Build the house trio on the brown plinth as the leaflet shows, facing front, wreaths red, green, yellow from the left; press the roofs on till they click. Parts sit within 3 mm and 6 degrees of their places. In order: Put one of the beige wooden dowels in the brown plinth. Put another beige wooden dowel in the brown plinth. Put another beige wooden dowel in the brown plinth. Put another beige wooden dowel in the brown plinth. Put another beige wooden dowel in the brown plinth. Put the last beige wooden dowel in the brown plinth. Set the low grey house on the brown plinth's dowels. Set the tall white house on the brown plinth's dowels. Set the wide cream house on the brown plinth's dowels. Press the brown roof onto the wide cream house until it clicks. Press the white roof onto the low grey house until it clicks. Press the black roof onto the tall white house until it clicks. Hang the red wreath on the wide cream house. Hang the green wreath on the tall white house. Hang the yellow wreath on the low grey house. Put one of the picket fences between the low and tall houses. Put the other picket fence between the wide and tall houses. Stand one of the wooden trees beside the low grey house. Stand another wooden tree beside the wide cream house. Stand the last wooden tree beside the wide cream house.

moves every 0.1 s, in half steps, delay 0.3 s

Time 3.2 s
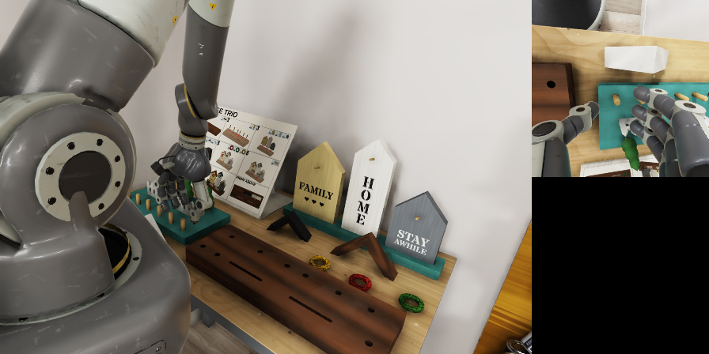C522 R461600438485598511422481560043t500459676i530526678m500526678r470526678e488452375

Rt500503499i500497499m500497499r500497499
Rt500510497i500493498m500493498r500493498
R500504500t500501500i500499500m500499500r500499500
R500510500t500508499i500498500m500498500r500498500
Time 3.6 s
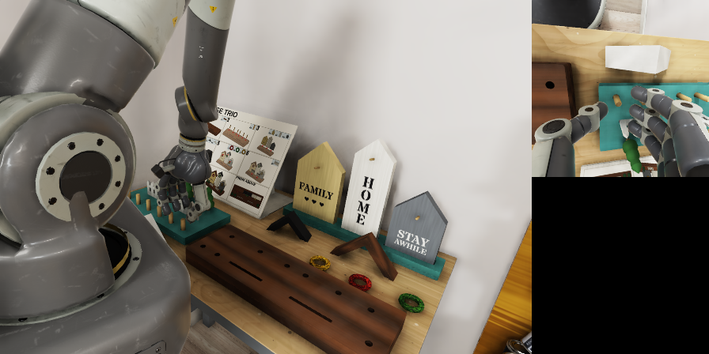C522 R461601438485598512422481560029t500471676i530524678m500524678r470524678e488452375

R500518503t500499501i500500501m500500501r500500501
R500526503t500502501i500497501m500497501r500497501
R500528503t500502502i500496501m500496501r500496501
R501522502t500503501i500495500m500495500r500495500
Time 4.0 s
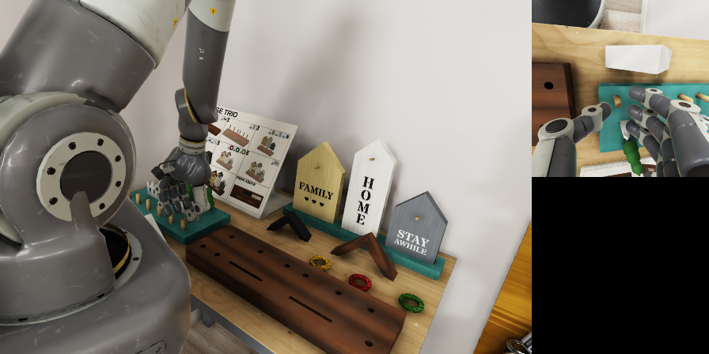C522 R461603438485598512422481560021t500476675i530520677m500520677r470520677e488454376

R502514499t500504500i500494500m500494500r500494500
Rt500506500i500494500m500494500r500494500
R499502498i500495500m500495500r500495500
Rt500505500i500494500m500494500r500494500
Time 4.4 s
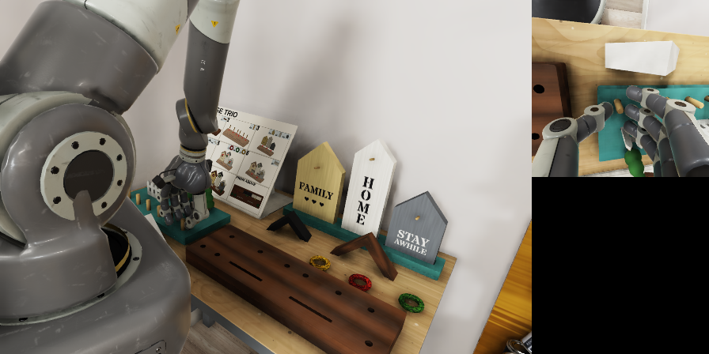C522 R461608439485598511422481560014t500478676i530515678m500515678r470515678e488457380

Rt500501500i500498500m500498500r500498500
Rt500504498i500499499m500496498r500499499
Rt500507497i500498498m500495497r500498498
Rt500510496i500497498m500493497r500497498
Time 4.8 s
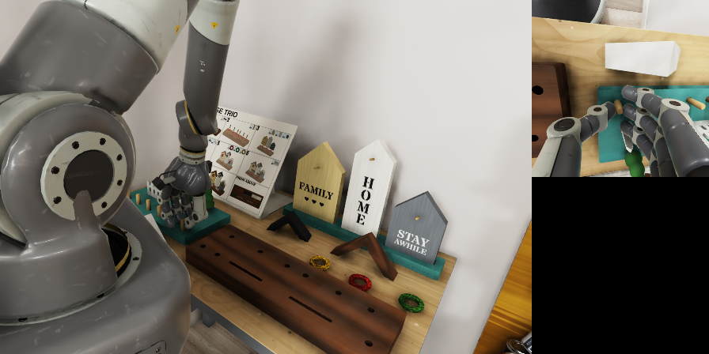C522 R461608439485598512422481560008t500481676i530509678m500513679r470509678e488457380

hold
Ri500498499m500492497r500498499
Rm500491497
R500496500m500490496
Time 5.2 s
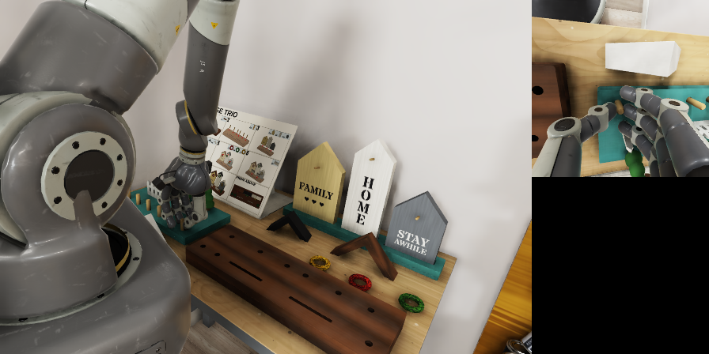C522 R461608439485598512422481560007t500484675i530507676m500514679r470507676e488457380

R500486500i500499500r500499500
R502476499
R503470498
R511468492
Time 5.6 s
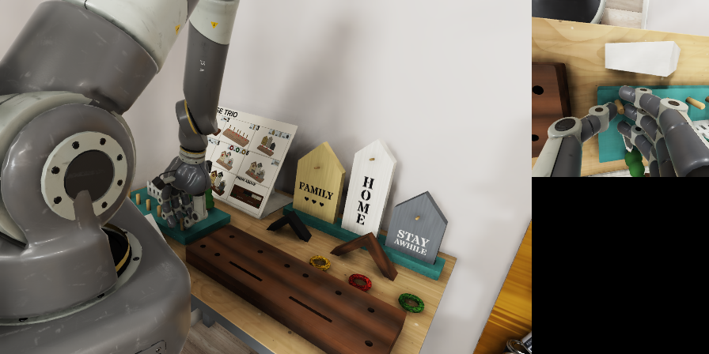C522 R461607439485598512422481560006t500484675i530506676m500514679r470506676e488456379

R529470483497498500500
R551472468
R569478455496500498500
R582482445495500496500
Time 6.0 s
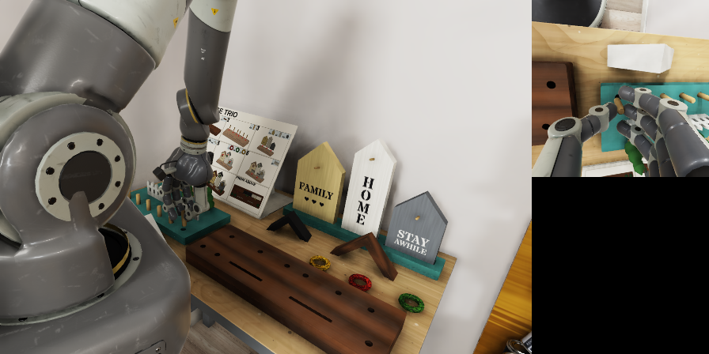C522 R464600437485598511422482560006t500484675i530506676m500514679r470506676e490452373

R588486443496500498500
R593488444494500499500
R595490443494500499500
R593494444
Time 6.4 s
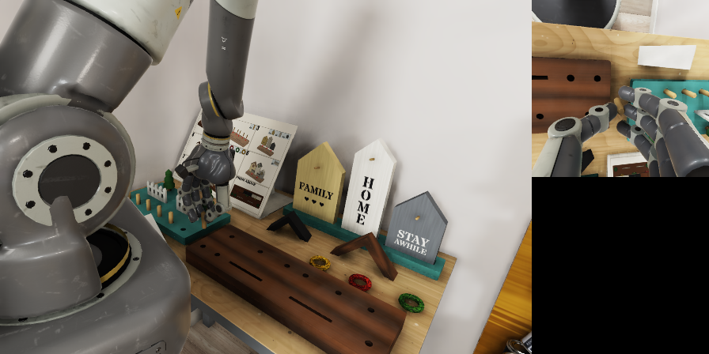C522 R484595424487599508422485560006t500484675i530506676m500514679r470506676e497447362

R593496444497500500500
R593496444
R593496444
R593498444
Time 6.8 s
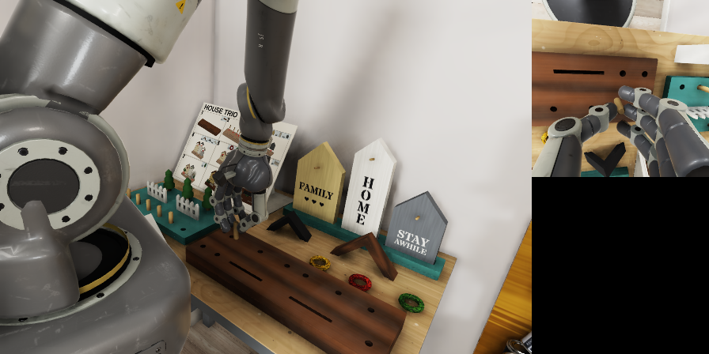C522 R502594413487599506422486560006t500484675i530506676m500514679r470506676e505446351

R593500444500500500500
R595502443
R595502443503500500500
R592504442
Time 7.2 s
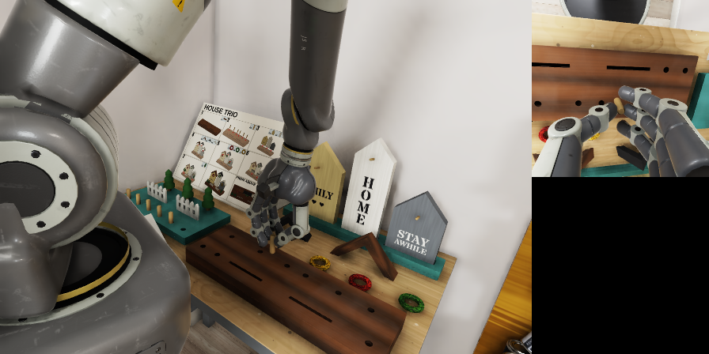C522 R523594401487599506421486560006t500484675i530506676m500514679r470506676e513446340

R592504440503502500500
R591506441503502500500
R588508440503500500500
R580510447503500500500
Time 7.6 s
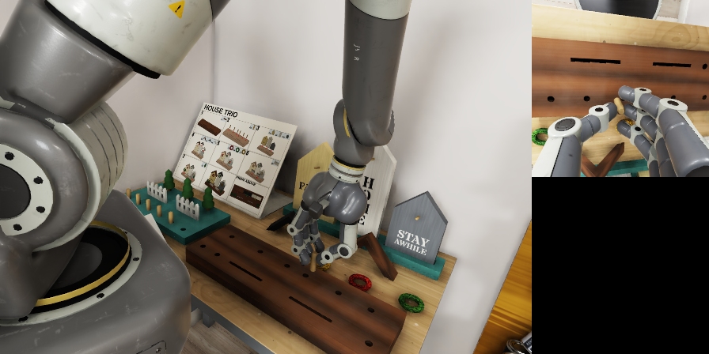C522 R543594388486599508422484560006t500484675i530506676m500514679r470506676e520449329

R567510456503500500500
R547510466t500506498m500489496
R529510478
R514510489
